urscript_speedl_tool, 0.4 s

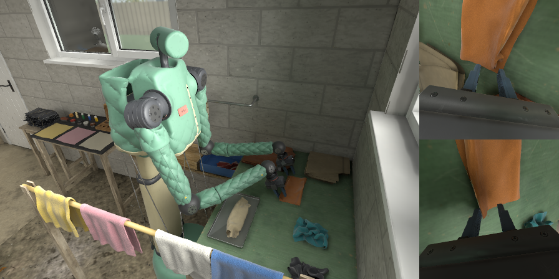R 373 1134 1141, 42 89 -18, 81 -46 -35, 35. L 482 1135 1343, 43 89 -18, -81 46 36, 35. Base. Camera 1974, -3 53 85, 100 6 0

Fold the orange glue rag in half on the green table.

speedl(in_tool([-0.003, 0.020, -0.094, 0.21, 0.01, 0.00]), a=5) # right
rq_move(175) # right
speedl(in_tool([-0.001, -0.020, -0.099, -0.22, 0.01, 0.00]), a=5) # left
rq_move(174) # left
set_base([0.000, 0.000, 0.000])
